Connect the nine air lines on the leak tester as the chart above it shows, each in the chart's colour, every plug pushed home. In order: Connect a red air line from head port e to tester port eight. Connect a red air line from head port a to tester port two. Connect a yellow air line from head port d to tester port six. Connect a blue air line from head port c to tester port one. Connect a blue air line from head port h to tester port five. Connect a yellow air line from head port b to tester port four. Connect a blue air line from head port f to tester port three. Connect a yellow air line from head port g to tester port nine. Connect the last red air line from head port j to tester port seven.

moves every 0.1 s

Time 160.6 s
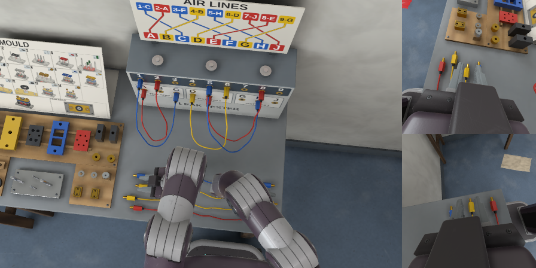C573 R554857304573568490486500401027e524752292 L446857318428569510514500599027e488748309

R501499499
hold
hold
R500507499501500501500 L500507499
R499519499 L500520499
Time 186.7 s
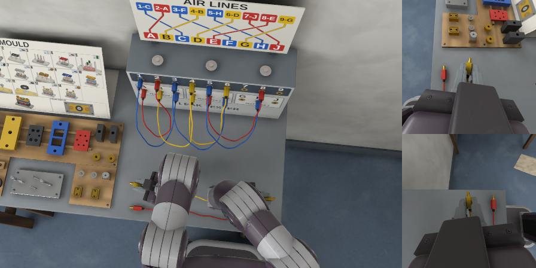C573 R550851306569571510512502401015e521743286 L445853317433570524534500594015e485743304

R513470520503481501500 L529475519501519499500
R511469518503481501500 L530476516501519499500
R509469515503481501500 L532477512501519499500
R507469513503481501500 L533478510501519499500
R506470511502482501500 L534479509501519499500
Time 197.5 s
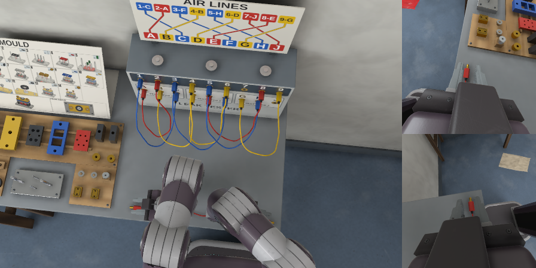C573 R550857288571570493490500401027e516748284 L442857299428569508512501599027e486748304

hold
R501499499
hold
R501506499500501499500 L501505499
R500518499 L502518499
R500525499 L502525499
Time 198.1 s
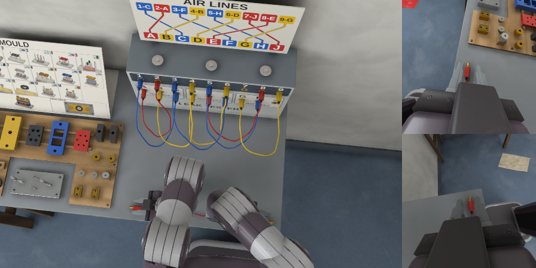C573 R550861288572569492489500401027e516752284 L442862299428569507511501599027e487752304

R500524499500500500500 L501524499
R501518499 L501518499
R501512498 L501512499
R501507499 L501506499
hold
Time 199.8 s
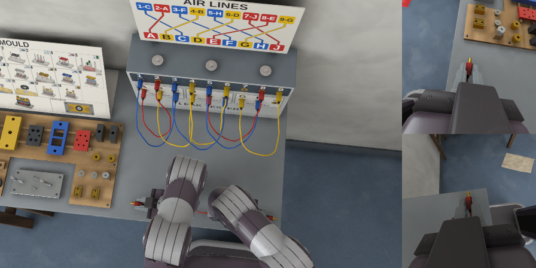C573 R552860291572570497495500400015e516754285 L444860303430570513518500598015e488754304

R514465522501483500500 L520462522501516499500
R514469524501481499500 L523466524502518498500
R512473523501481500500 L524468522502519498500
R510475521501481500500 L526469519502519498500
R508476519501481500500 L527469516502519498500
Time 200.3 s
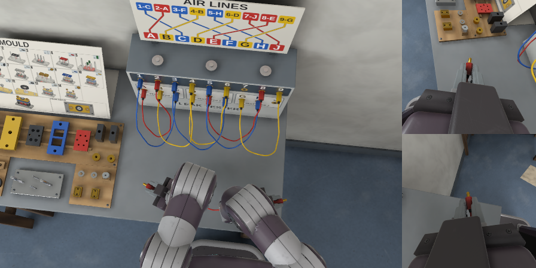C573 R558846303568570521528501404015e523738283 L457844314440571537549496587015e493735296

R506476516501481500500 L529469514502519498500
R504477515501481500500 L530470513502519498500
R502478514501481500500 L531470511502518498500
R501479513501481500500 L533471510502518498500
R499479513502482501500 L534472510502519498500
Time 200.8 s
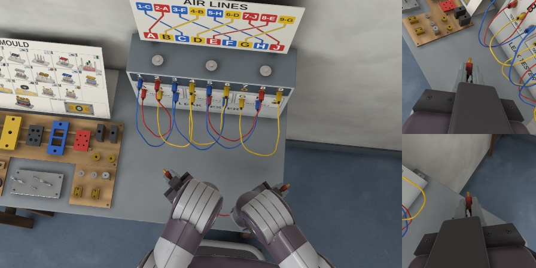C573 R559835311557570544559503419015e531727279 L473828320459572556575491566015e494719283

R498480513501482501500 L535472510502519498500
R497481513501481500500 L536473509502519497500
R496482513501481500500 L538475509502519497500
R495483514501481501500 L539476510502518498500
R494483515501482501500 L540477511502518498500
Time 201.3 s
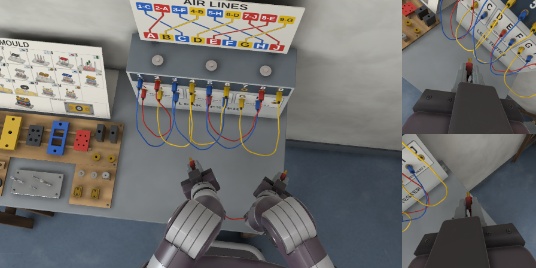C573 R557825319538570561582505444015e540718274 L493815325483571568592486537015e493708272

R494485516501482501500 L540480512502518498500
R494487516501484500500 L536483512501517498500
R496492511501490500500 L523489509501511498500
R498496504501496500500
hold
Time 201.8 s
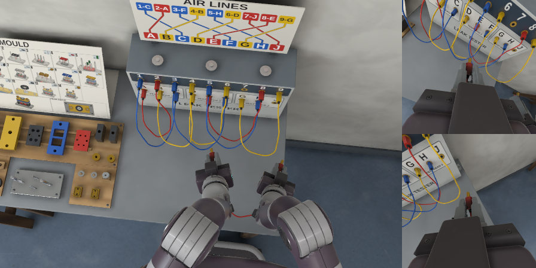C573 R555821324525569568592506460015e546714272 L505810329498570571597483519015e491705268

hold
hold
hold
R500500499
R499501499 L500500499
hold
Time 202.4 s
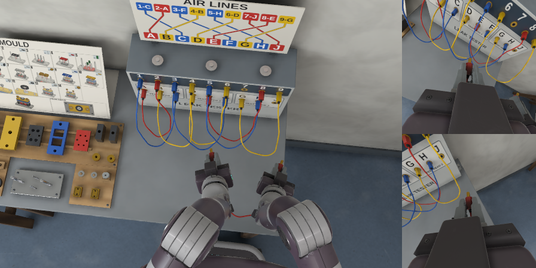C573 R555821324526569568591506460015e546714272 L505810329498570571597483519015e491705268

hold
hold
R508498506500492501500 L522496504501508499500
R515497514500485501500 L543494510501515498500
R518498525501482501500 L550494522502518498500
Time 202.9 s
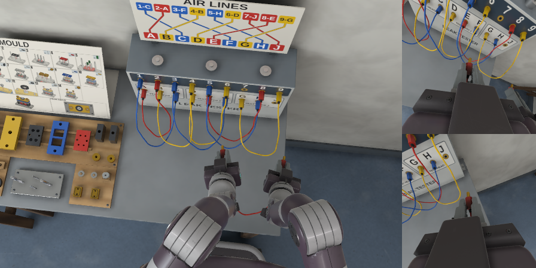C573 R559821328516569571596506473015e552714272 L515809332509569572598482506015e493705268

R515499536501483501500 L543495534502518498500
R511504546500487500500 L528498546501514498500
R508508552500492500500 L515500553501508498500
R505514554 L507502555501504499500
R502516552501499500500 L505502551
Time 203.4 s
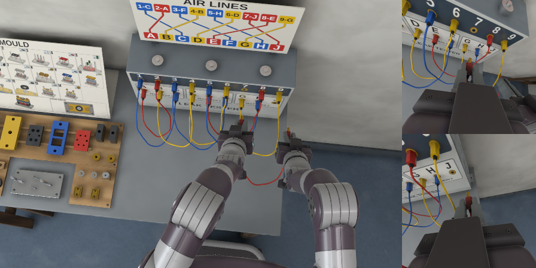C573 R564826354504569573599507489015e563720283 L527810357522568570597480489015e495712280

R493514542 L504502540
R483509531 L503500530
R475506525 L501499524
R475505523 L501499520
R483504514 L500500513
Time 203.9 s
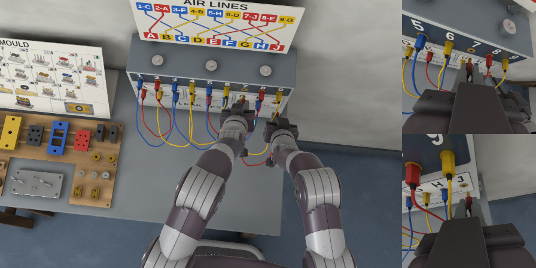C573 R556830370504568573599507489015e559730292 L529811372522568570597480489015e496718290

R493501505
hold
hold
hold
L500499500
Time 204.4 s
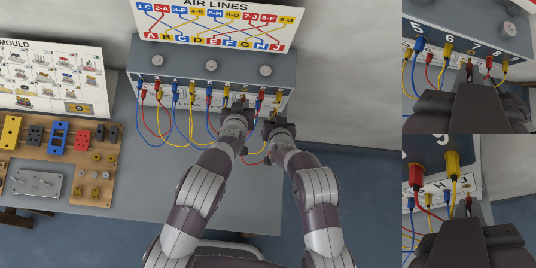C573 R555831370504568573599507489015e558731293 L529811372522568570597480489015e496719290

hold
hold
hold
R500499503500499500500 L500498502
R500499507 L501497506
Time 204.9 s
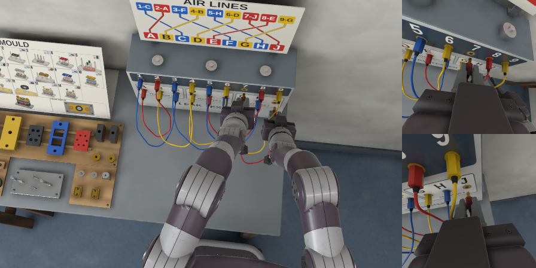C573 R555831371503568573599507490015e558731293 L529810373522568570597479489015e496719291

R501498510500499500500 L501498508499500500500
R501498510 L501499509
R501499512 L501499512
R501499515 L501499515
R502498518 L502499518501500500500
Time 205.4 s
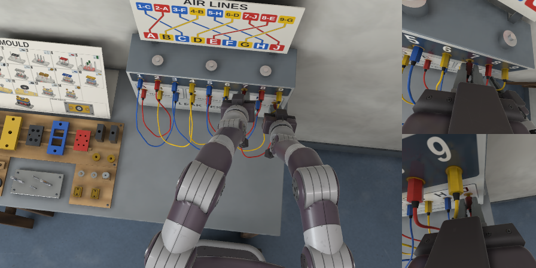C573 R556831376503569572599507490015e559734295 L530810378522569569597479489015e496721294

R502499522 L502499522
R502499521 L502499521
R502499518 L502499518
R501499509 L501500509
R499499498 L500499499
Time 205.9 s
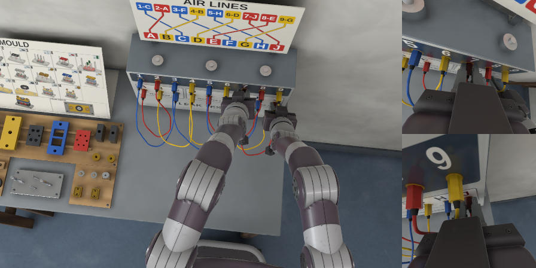C573 R556831378502569572599507490015e559735297 L530811380522569569597480489015e496722296

R499499497 L500499497
hold
hold
hold
R499499498500500500512 L500499498500500500512
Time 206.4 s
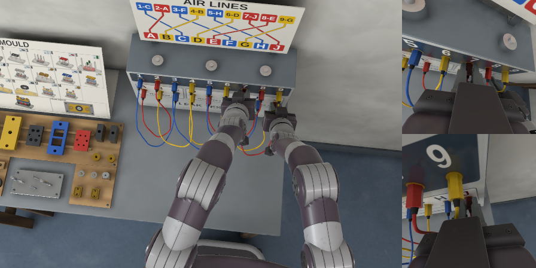C573 R556831378503568573599507490016e559734296 L530811379522568570597480489015e496721295

R499498496 L499499495
R498496485 L498498484
R497493472 L497497472
R496489460 L496496461
R495487454 L495496454
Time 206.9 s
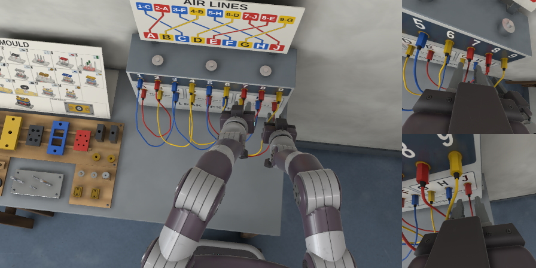C573 R554828365502568573599507490027e558728291 L528810367522568570597480489027e496717288

R495485451 L495496451
R495485450500500500500 L495497449
R496485450 L494497449
R496486449 L493496449
R497489448 L492495449
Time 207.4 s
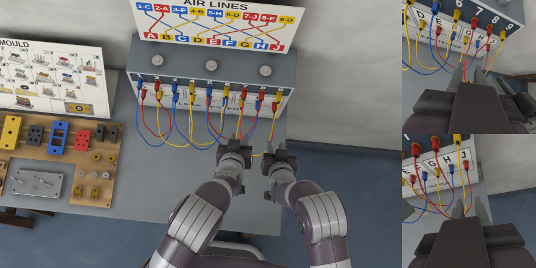C573 R552820340502568573599507490027e556716277 L525808341522568570597480489027e493708274

R499492448 L491495449
R500494452 L491495453
R500495459 L492496460
R500497475 L495497476
Re498498500 Le498498494
